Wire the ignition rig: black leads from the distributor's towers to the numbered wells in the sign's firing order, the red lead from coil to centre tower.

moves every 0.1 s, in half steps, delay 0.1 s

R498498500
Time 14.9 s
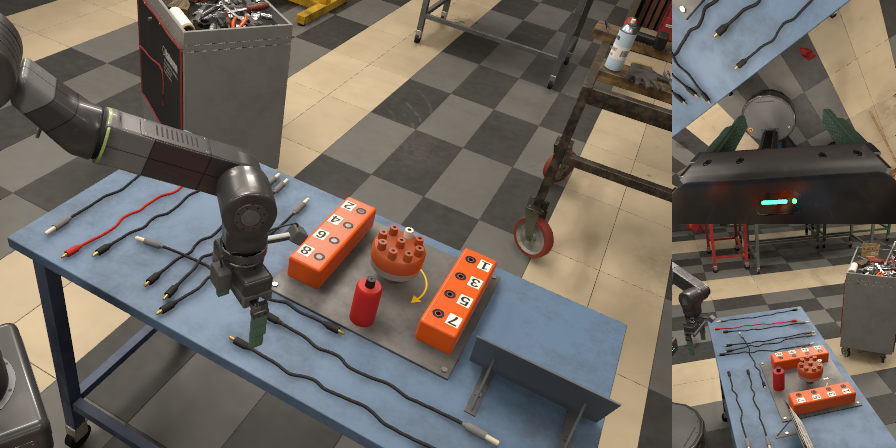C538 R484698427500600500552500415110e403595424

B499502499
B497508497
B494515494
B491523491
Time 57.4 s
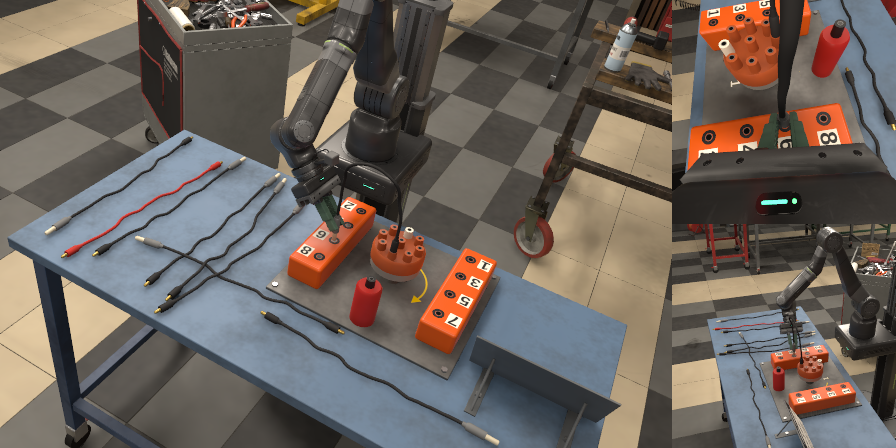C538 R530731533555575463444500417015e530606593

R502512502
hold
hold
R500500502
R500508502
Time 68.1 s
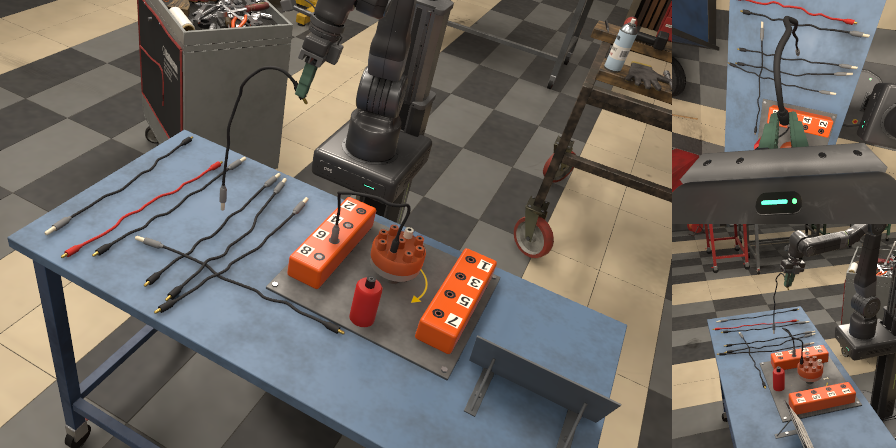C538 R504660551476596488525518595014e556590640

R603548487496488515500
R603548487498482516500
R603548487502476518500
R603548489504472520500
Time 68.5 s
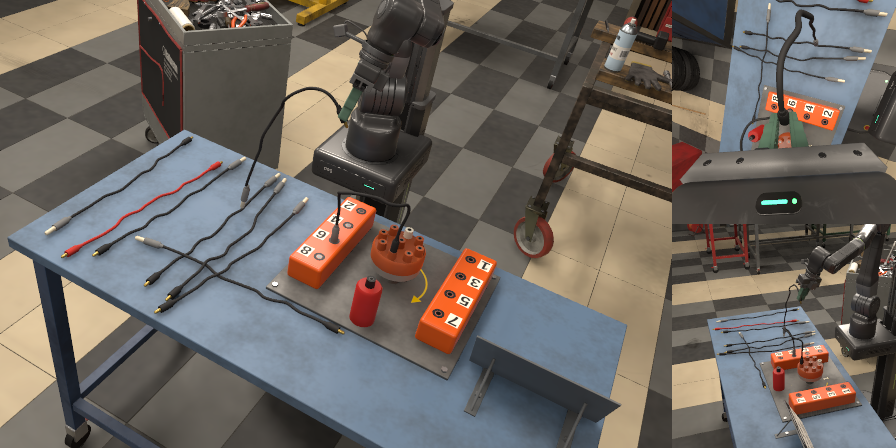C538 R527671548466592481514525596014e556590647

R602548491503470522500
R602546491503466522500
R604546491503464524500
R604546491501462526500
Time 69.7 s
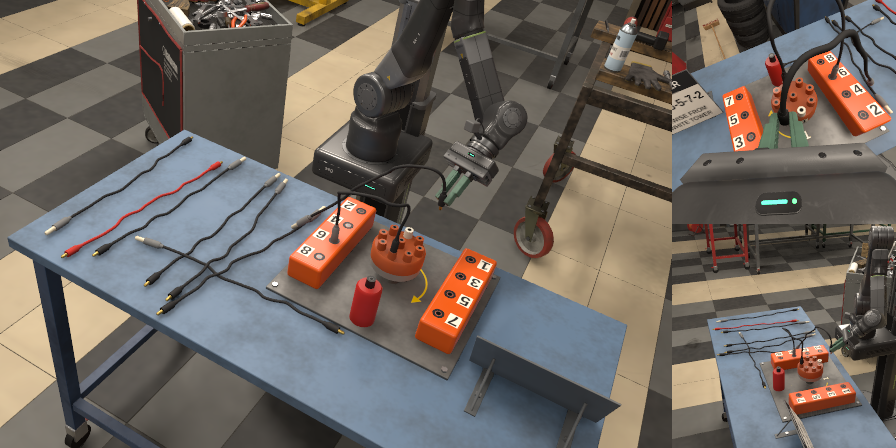C538 R585708533447565446432505574014e585599611

R433536428
R429524432500498502500
R439512445
R453506461
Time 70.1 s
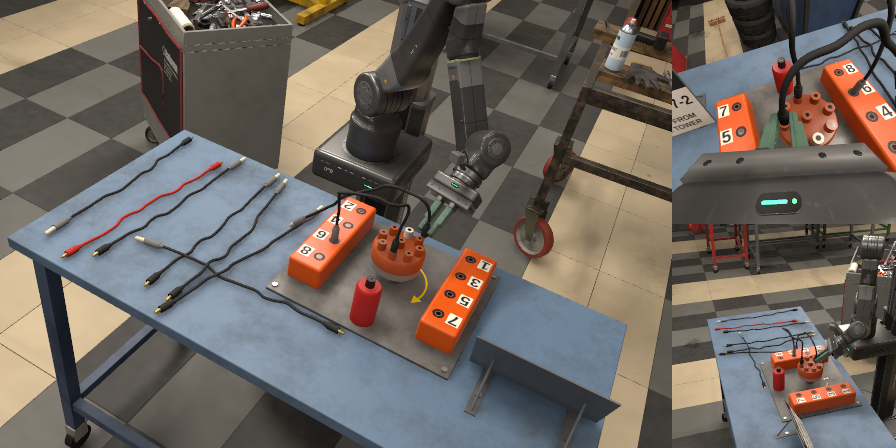C538 R574717518447565445429502570014e583604596

R473502479
R489498493
hold
hold
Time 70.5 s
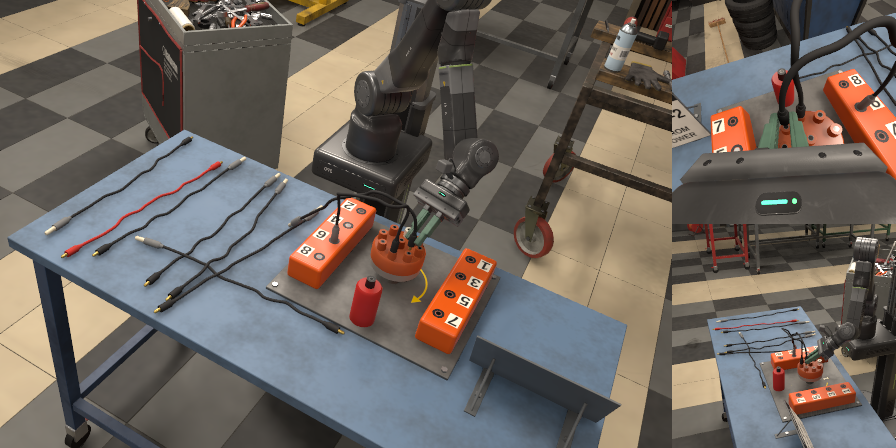C538 R568718512447564444429502570014e580606592

hold
hold
hold
R498500500
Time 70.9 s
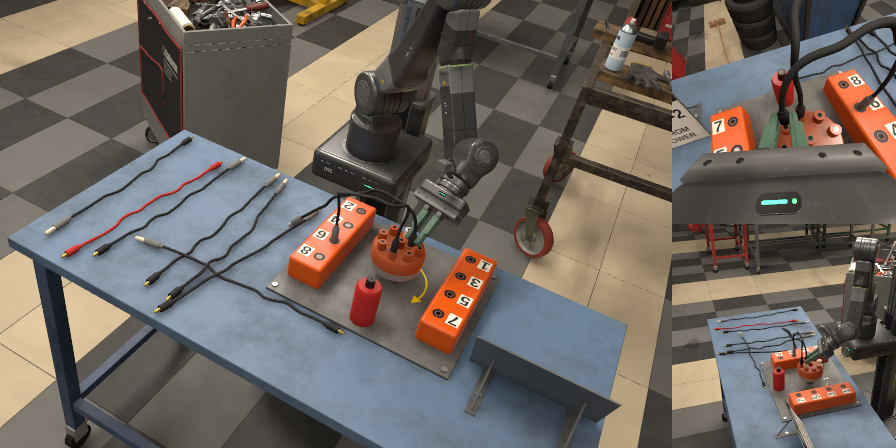C538 R568718512447564444429502570014e580606592

hold
hold
hold
R498498502
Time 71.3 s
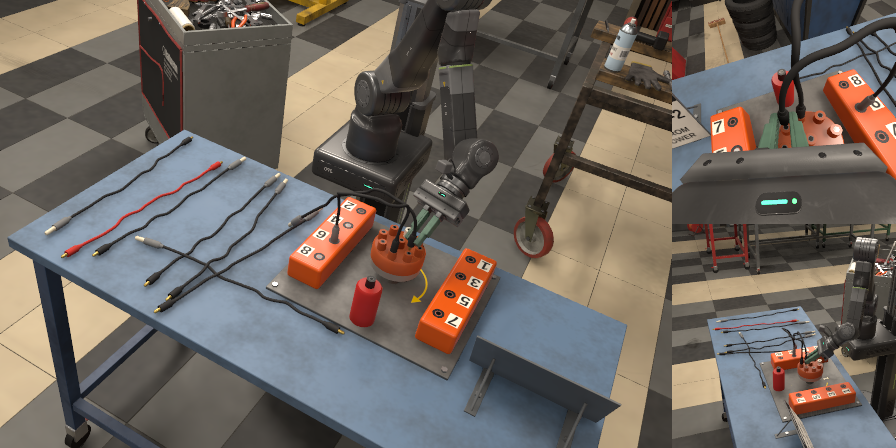C538 R568718512447564444429502570014e580606591

R498500502
R498504502502500500500
R498510502
R500512502
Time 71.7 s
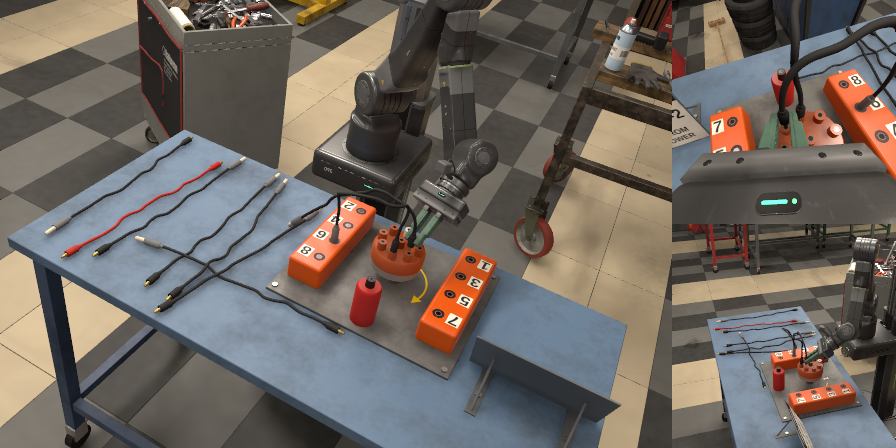C538 R568719512447564445429502570014e580606591

R498512502500500502500
R498512502
R498510502
R498508502
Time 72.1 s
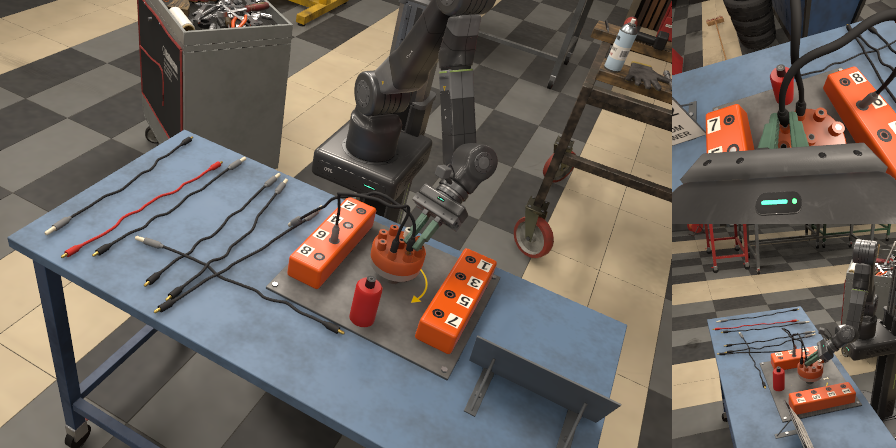C538 R568721512446564445429501570014e581607589

hold
hold
hold
R496510500
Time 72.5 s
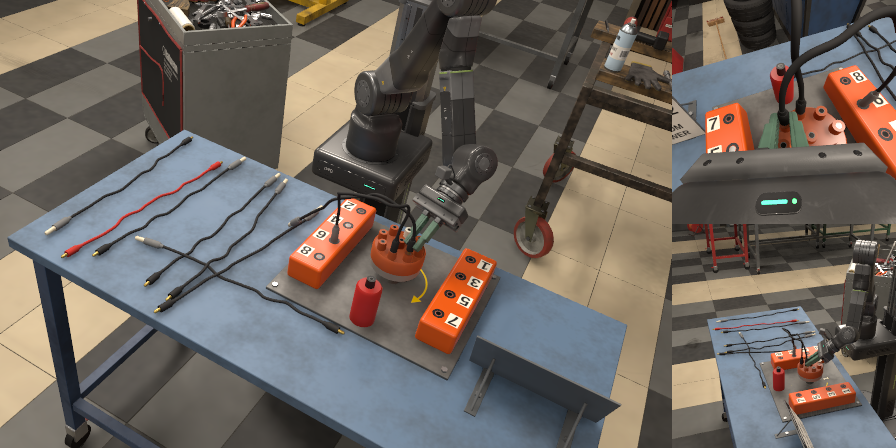C538 R568722512447564445429501570014e581608589

R496516500
R496520499
R496522500
R496524499
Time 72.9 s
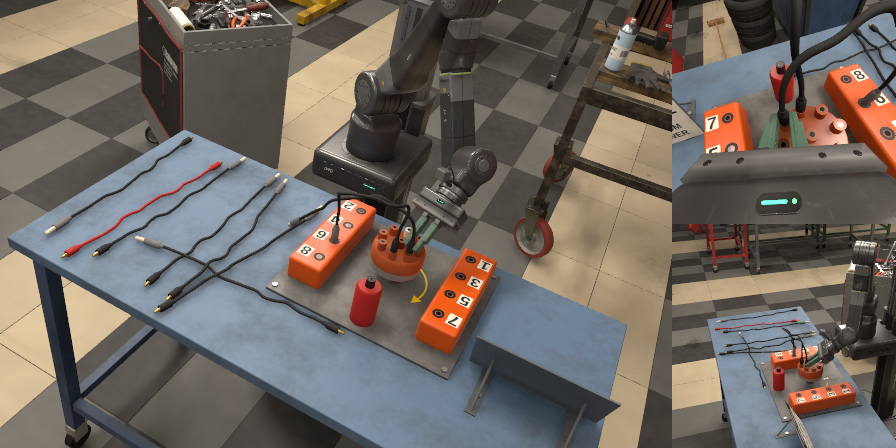C538 R568723512446563444429501570014e582609587

R496524499
hold
R496520499
hold
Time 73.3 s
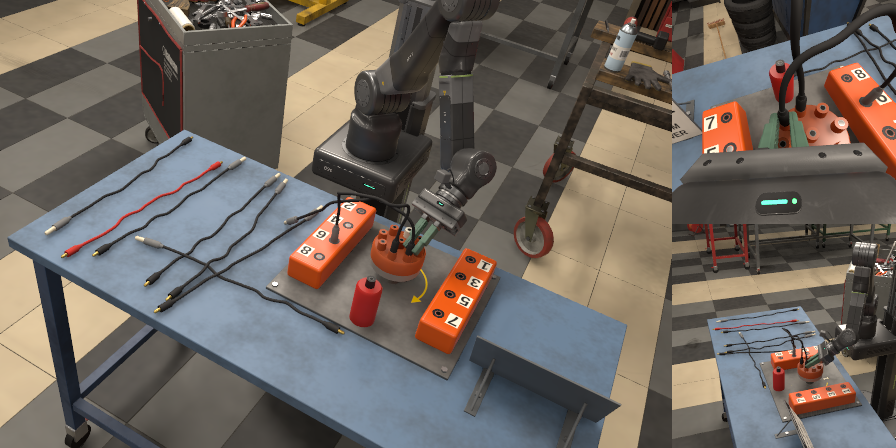C538 R568725512446563444429501570014e582610586

hold
R496512499
R496504499504500498511
R496502499
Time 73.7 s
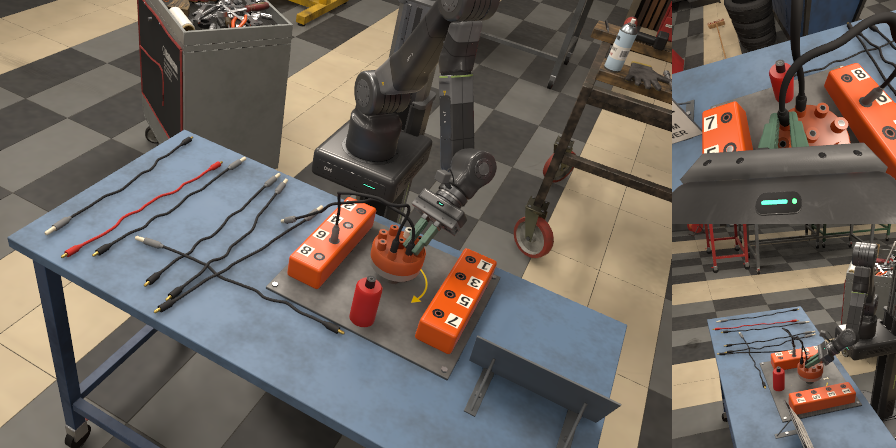C538 R568725512446563444429501570014e582609586

hold
R496502500502500498500
hold
hold
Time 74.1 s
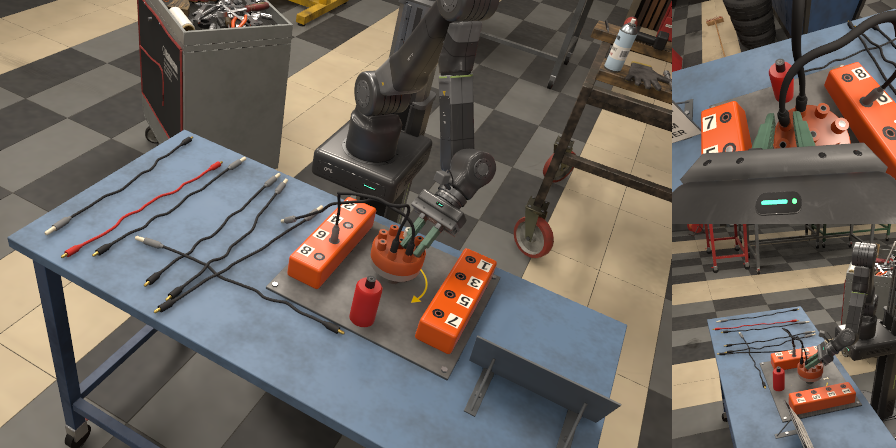C538 R568725512446564445429501570025e582609586

hold
hold
R514482514
R528462531
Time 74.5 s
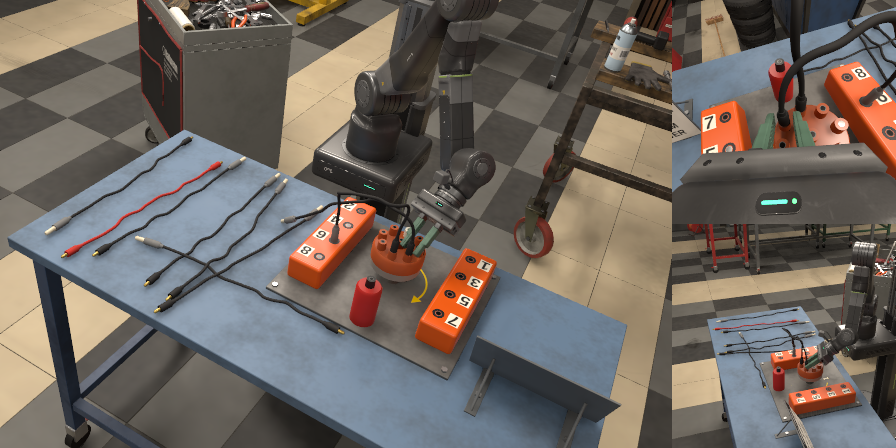C538 R568725512447564445429501570025e582609586

R538444550504496501500
R538434562510492503515
R516436567523484507500
R490446566537474509521
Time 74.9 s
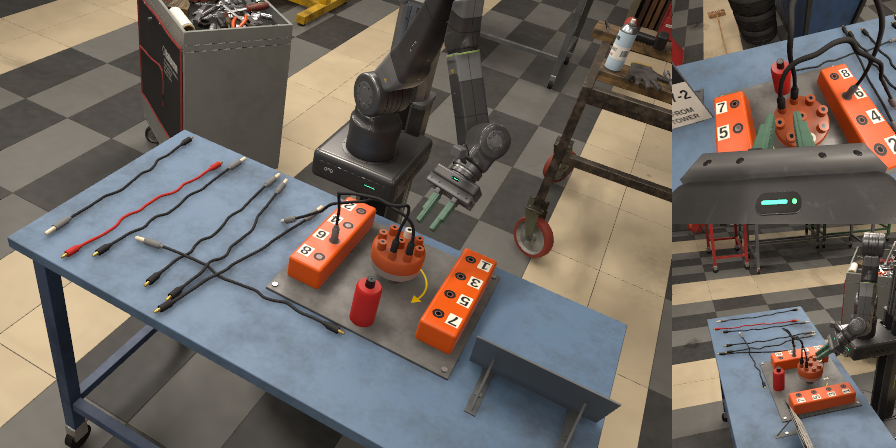C538 R576712524448567446425496567025e582602601

R461462561545472507500
R440476554547472504500
R427490543545472503500
R418500538544474499500
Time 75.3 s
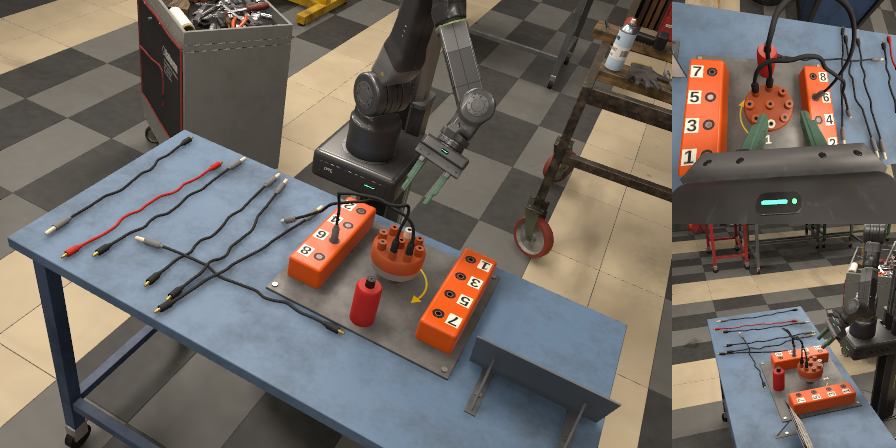C538 R567705536455580460414473544046e572594618

R410506535542474497500
R405510534538472497500
R405516532536470496500
R409520529536470496500
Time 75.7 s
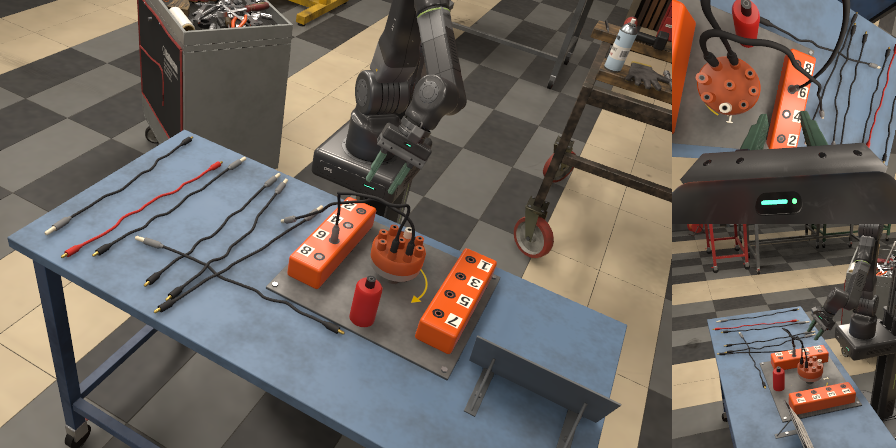C538 R547707544464590477407467515046e563592624

R411528527537466493500
R412538525537464491500
R412546525535462492500
R415552527533460490500
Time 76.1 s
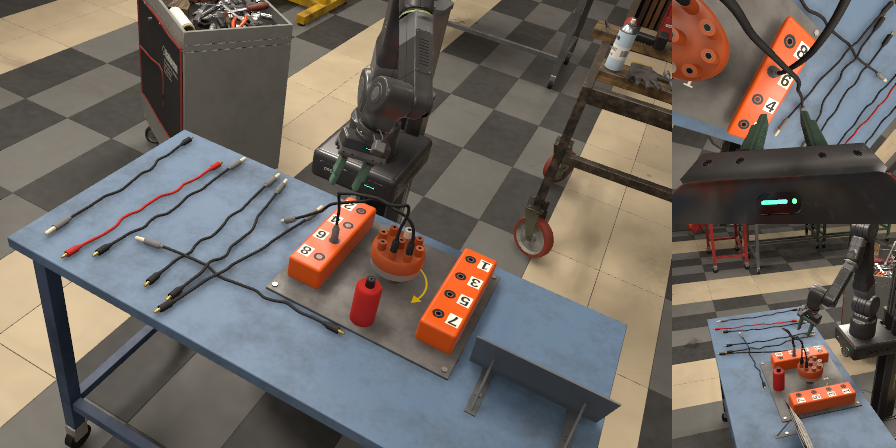C538 R528714549474596495405473482046e558593618

R417560530533460486500
R421566532528462484500
R433570530522466485500
R447570529516472486500
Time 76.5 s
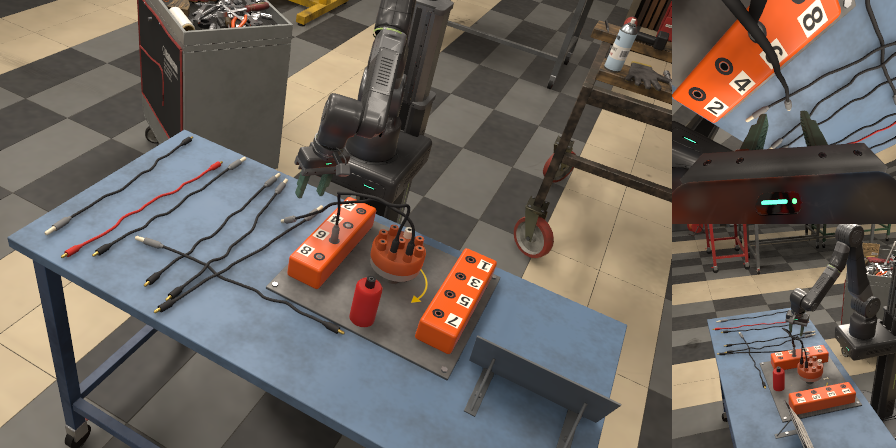C538 R511727555484598510414491451046e549598603

R467562524511482491500
R482548518503492496500
R493524511
R499506504
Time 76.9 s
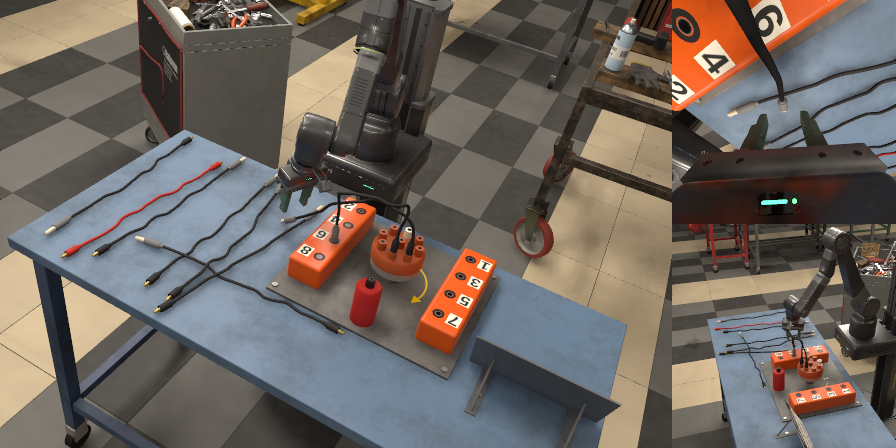C538 R504740559489598515419500441046e540604591

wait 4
R502498502
hold
R502500502
hold
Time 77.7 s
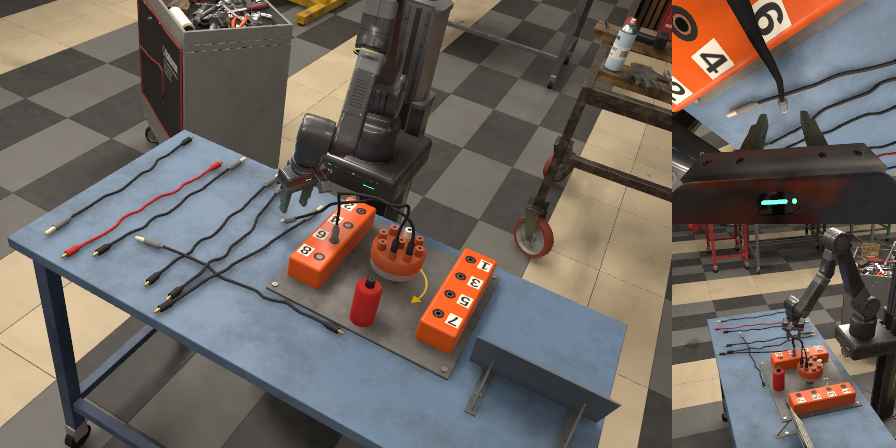C538 R504740559489598515419500441046e540605591

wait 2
R500516504498500496491
R499534506493500495482
R497542508494500497500
R497540508496500497500
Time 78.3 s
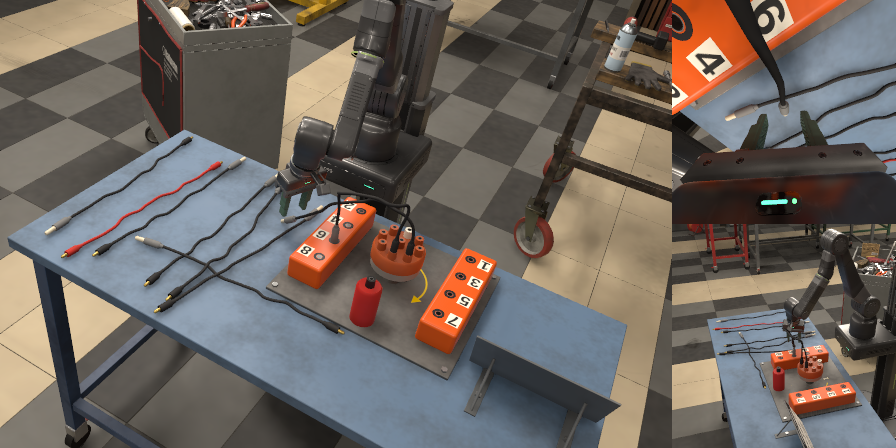C538 R504744560491599513419500441046e538606589

R497532506
R499522504
R500510502
R500504502500500500472
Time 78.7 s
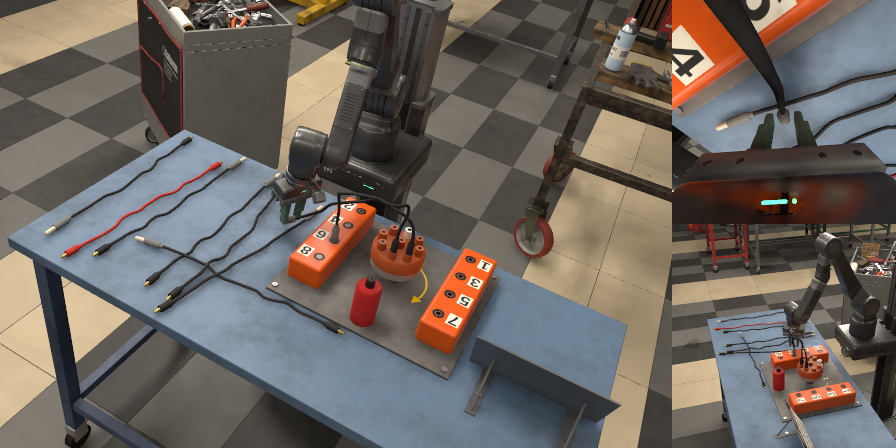C538 R503751561493599511419501441028e535610584

hold
hold
hold
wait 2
R500474502
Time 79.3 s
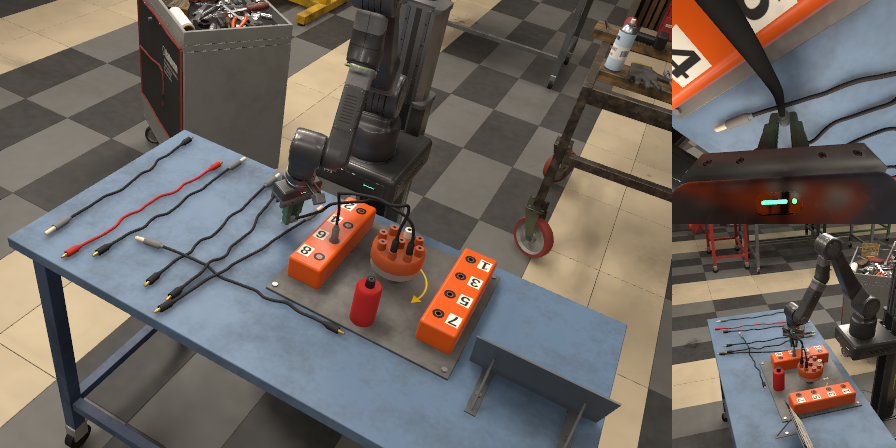C538 R503752561493599511420501441015e535610583

R502446500498502500500
R510418497498508502500
R523404491498516502500
R544406478495528505500
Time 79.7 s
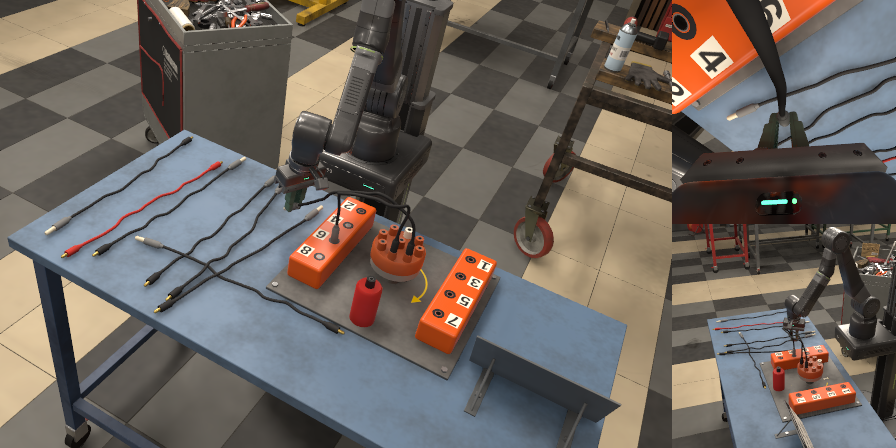C538 R505738560492599510417499444015e539604592

R561414470493540507500
R574426467493546507500
R582436464491546509500
R586444461491546511500
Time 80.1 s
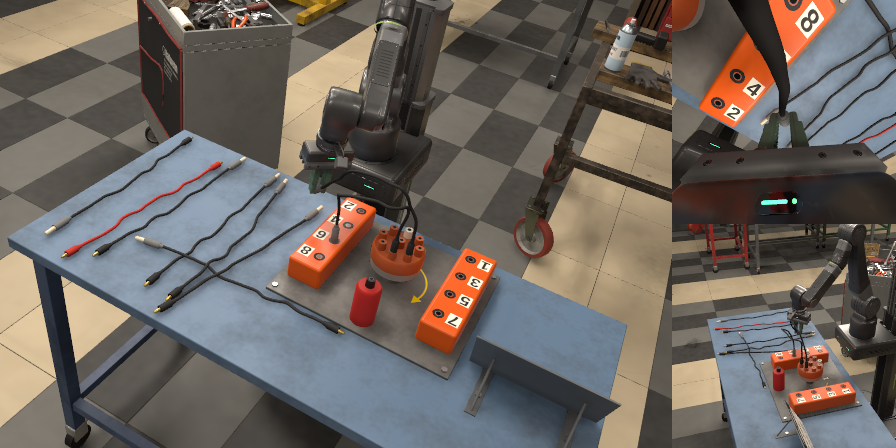C538 R519720554489599508404492472015e550596606

R588450461491548511500
R587458457491546511500
R589464457492544513500
R591468456490544515500
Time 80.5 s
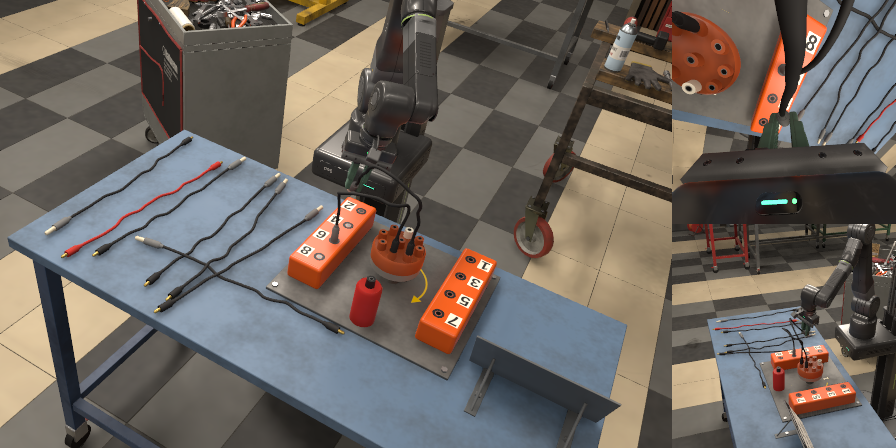C538 R538710544482598506402482507015e558594612

R593470456488542518500
R594474460486542518500
R596480462482542518500
R594484462478544519500
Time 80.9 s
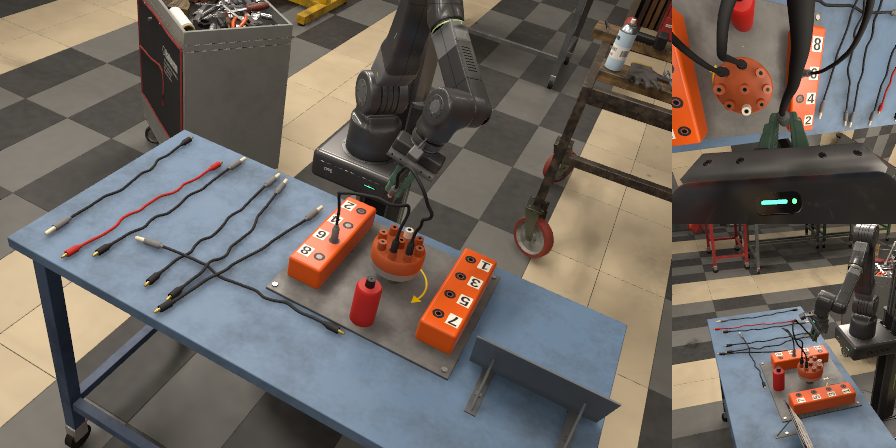C538 R559704535470595504413471540015e567596609

R592490462476546519500
R590500463474546519500
R588510463472546520500
R582522460470548520500
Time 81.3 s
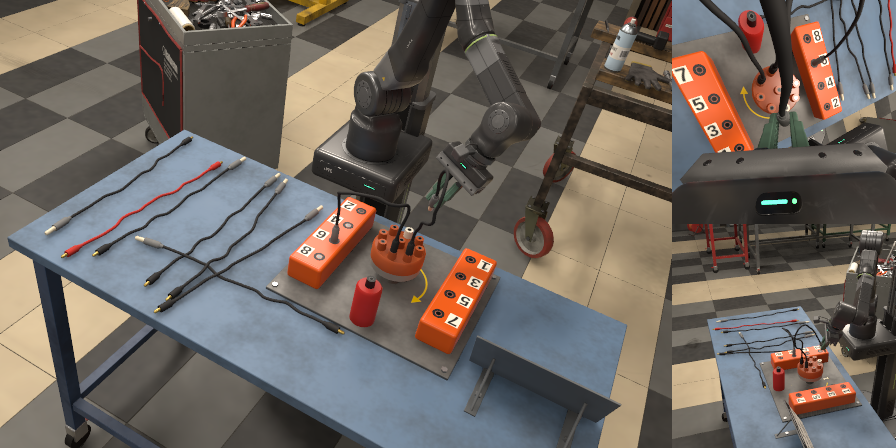C538 R580703527456590500437470572015e579600602

R575532458468548518500
R570546459464546519500
R562558464464544519500
R543570471468536516500
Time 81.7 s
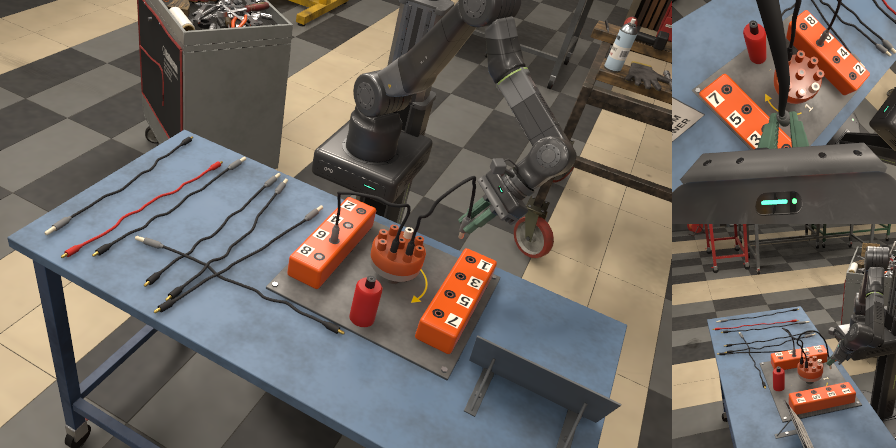C538 R597711518442582496471484594015e595611590

R523574477471528512500
R502564488481516506500
R489548495492506501500
R488524501
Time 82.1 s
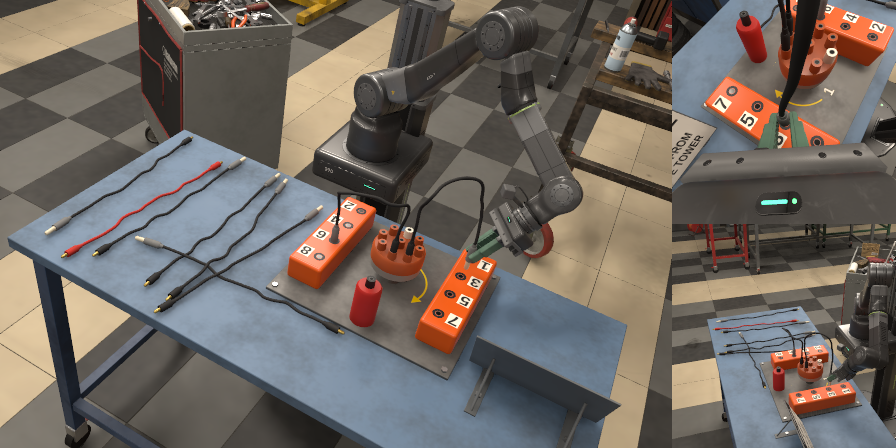C538 R602726513435576494489499599015e606624581

R494506501
R498498502500500500500
hold
hold
R498504502
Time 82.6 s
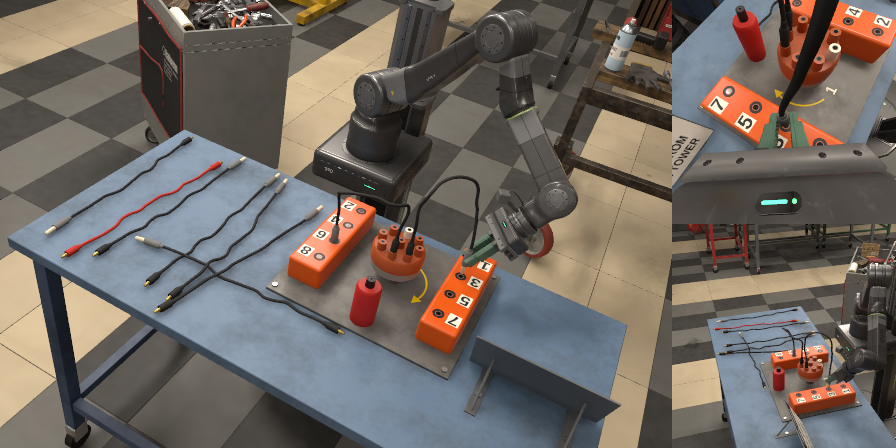C538 R601728513436576494490500599015e606625580

R496510502500500502500
R496512500
R498512500
R500514502
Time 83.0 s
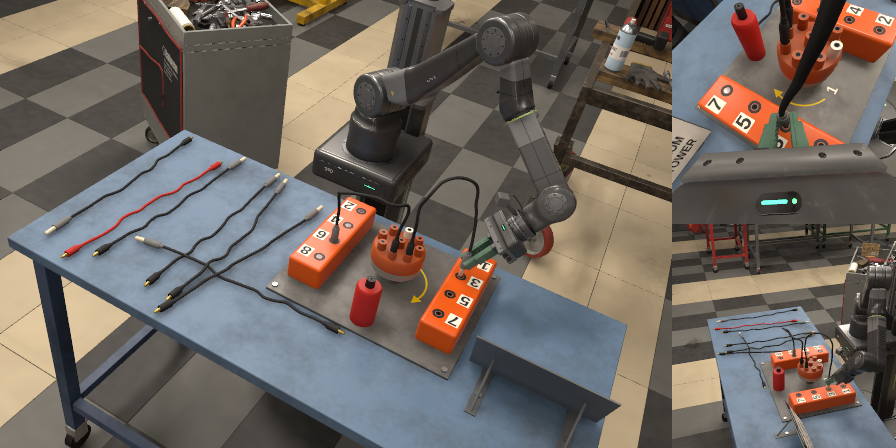C538 R600730513435576494490500600015e607626579

R500516502
hold
hold
R496500500
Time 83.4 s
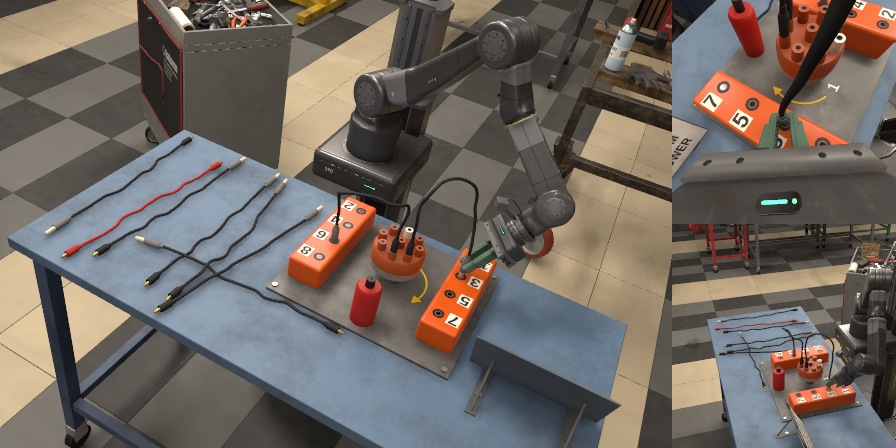C538 R601733513435576494490499600015e608628578

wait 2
R496510500
R496518500
R496524500
R496524500
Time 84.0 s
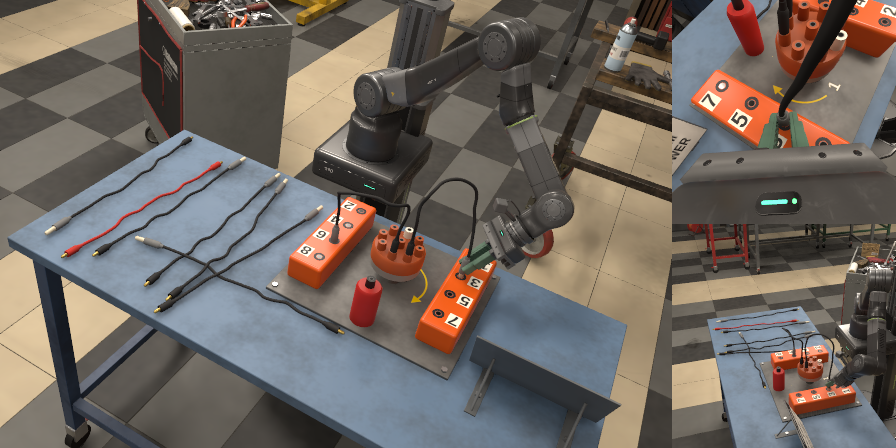C538 R601735513435576494490500600015e608629577

R496524500
R496526500
R496522500
R496522500
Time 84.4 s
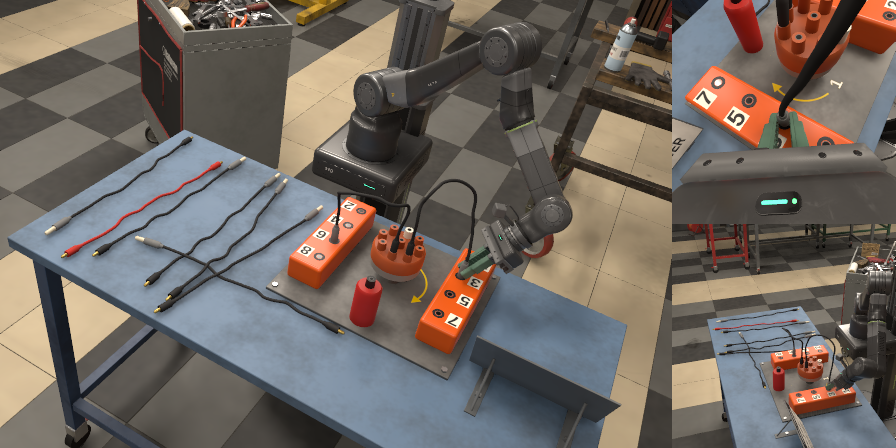C538 R601737513434575494490500600015e609631576

hold
hold
R496512500
R496504500500500498510
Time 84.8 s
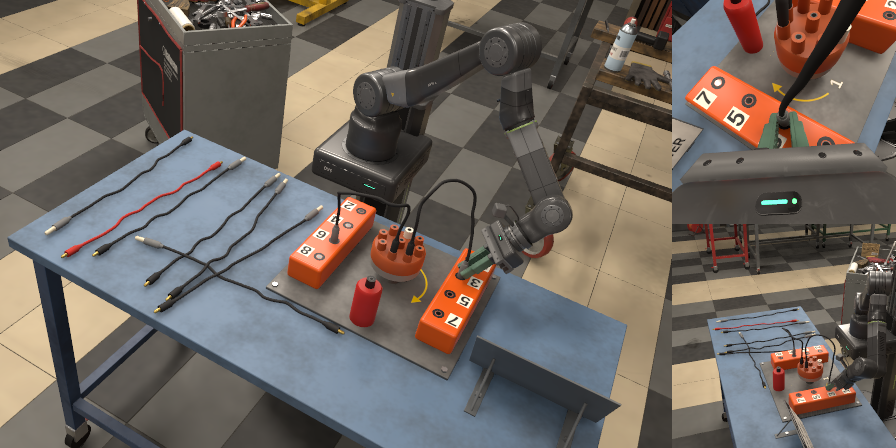C538 R601737513434575493490500600015e609631576

R496502500
hold
hold
R496498500
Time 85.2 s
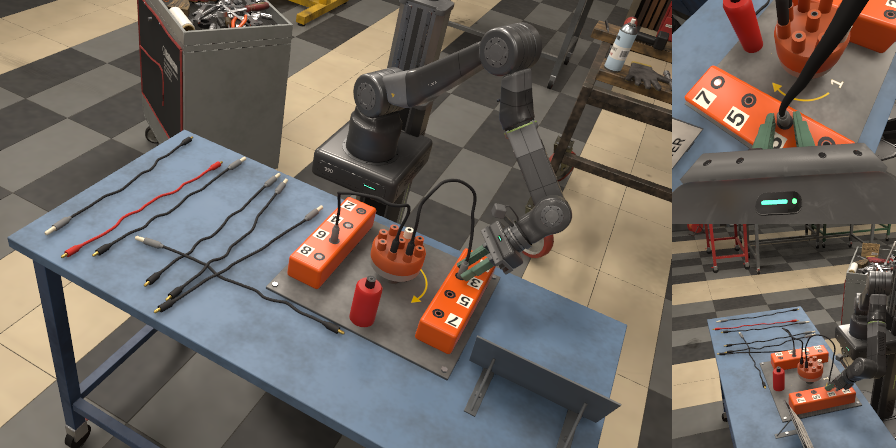C538 R601738513435575494490500600025e609631576

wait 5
R498498502
hold
hold
R514480502
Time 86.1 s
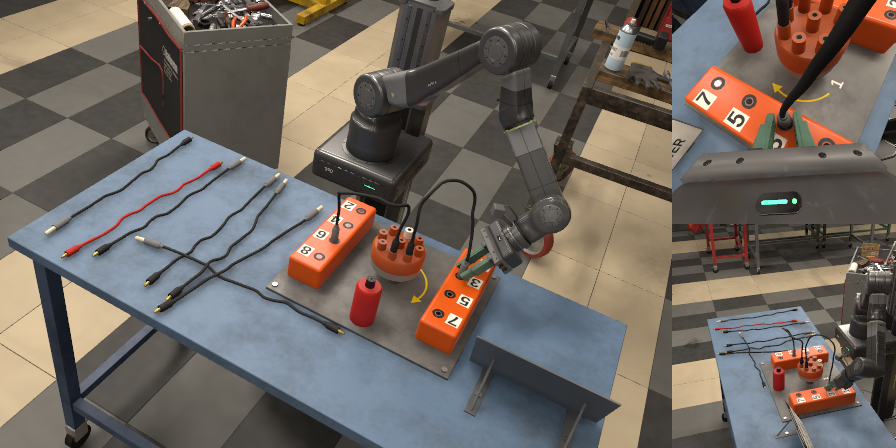C538 R600738513435576493490500600025e609630576

R531460504
R543444509502500500500
R544436517506498497516
R533424540513494490500
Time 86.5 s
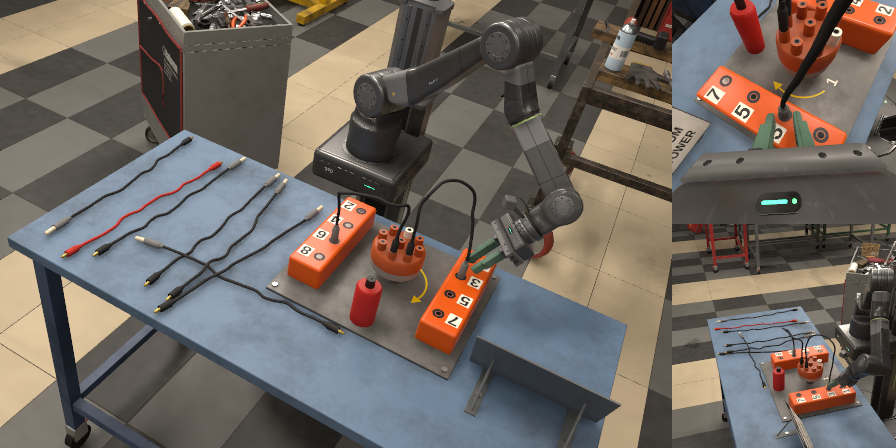C538 R606730514435576494490500600025e610628580

R510418565524490485521
R480426581532486480500
R456442586534484478500
R438456588533484476500
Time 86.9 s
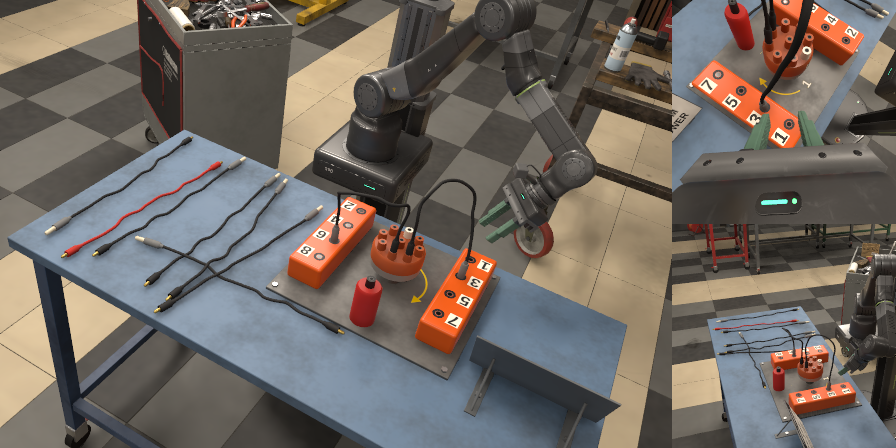C538 R609714526443582502482485597046e603615591

R432468587531484474500
R426478586529484472500
R422484586527484472500
R413490577525484475500
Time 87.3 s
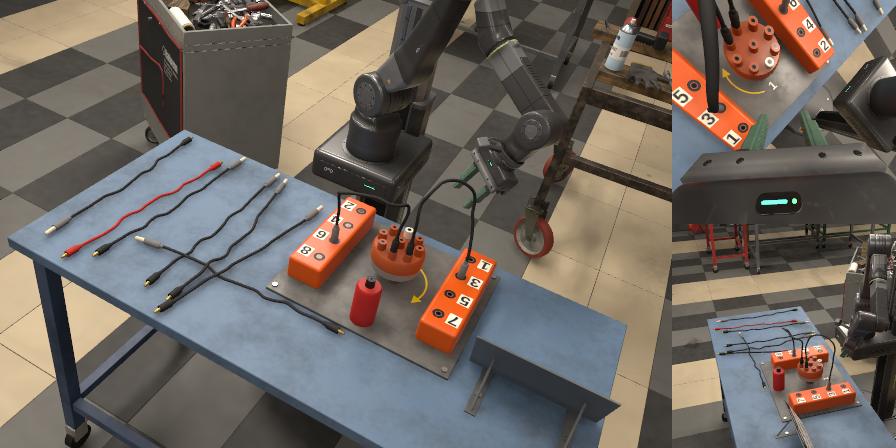C538 R595706545459590516465469588046e586601604

R403494566523486477500
R398500557522490479500
R394504553520492479500
R392506552518494480500
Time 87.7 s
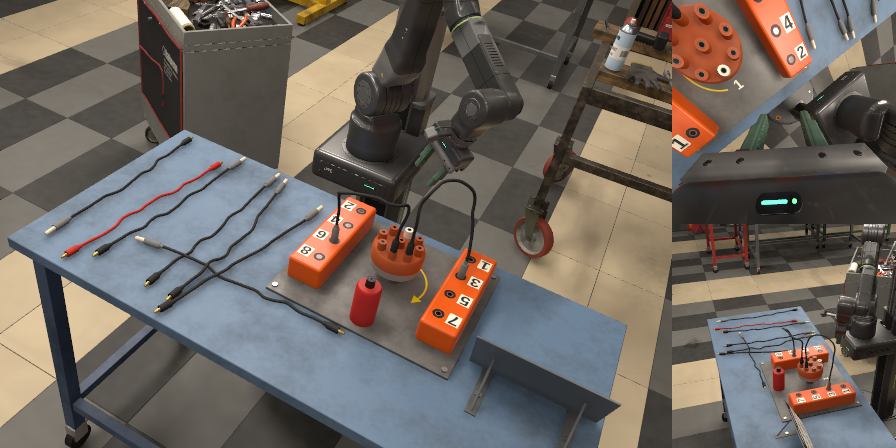C538 R575705560474592528450462578046e571595614

R391508550518494482500
R391508550516494482500
R394508553516496480500
R395508559514498480500
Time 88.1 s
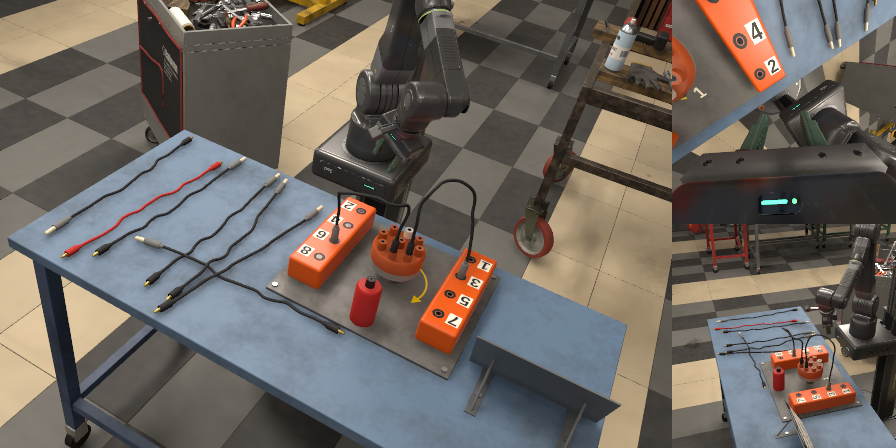C538 R551707570486591539440461570046e562593618

R397508561511498478500
R399508561511498478500
R401510563511496478500
R398510559509496479500
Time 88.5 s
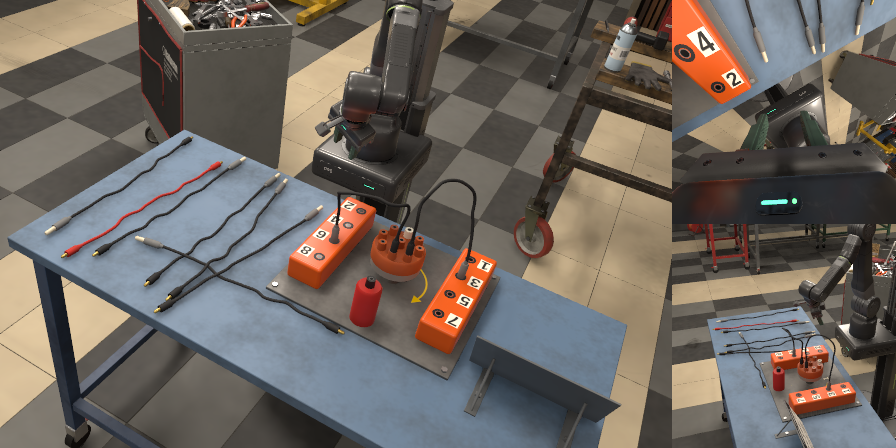C538 R529708583502588547432466566046e553593618

R396510557507496479500
R394510553505496479500
R391512550506494481500
R389514546506494483500
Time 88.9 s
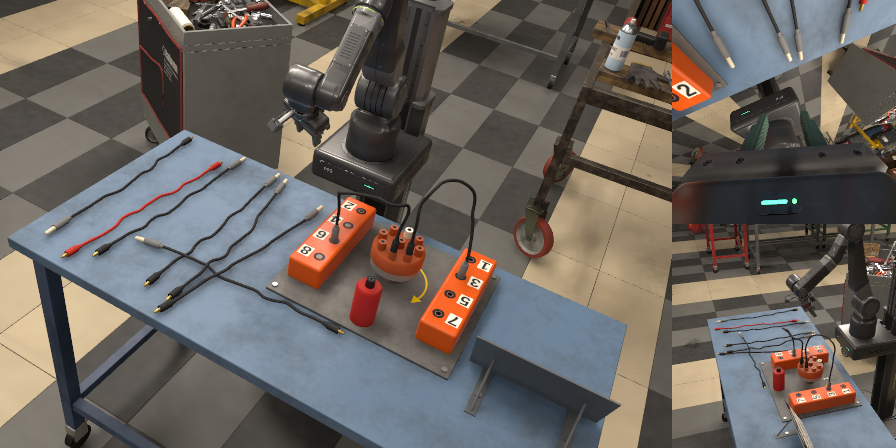C538 R507710595516584552425476562046e541595613

R389516544504494483500
R389520546504492485500
R387522546507492489500
R389524546507494491500
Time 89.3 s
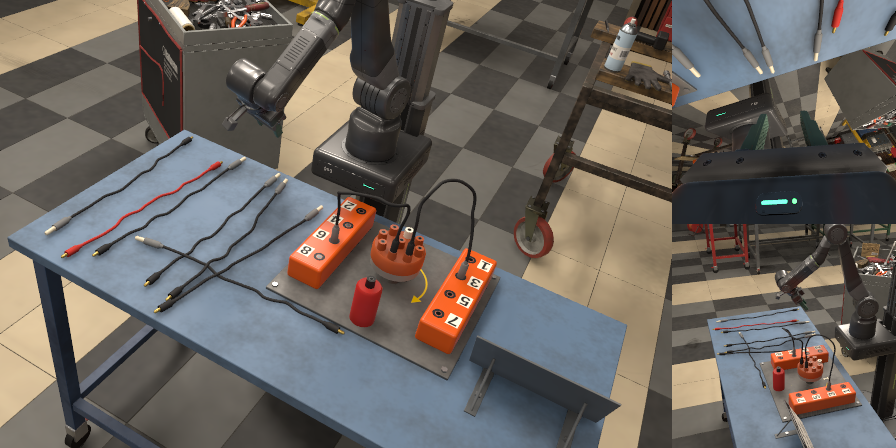C538 R483714605524580555420485558046e523601607

R391528548507494491500
R394532553507492489500
R396536559507494489500
R403540566507494491500
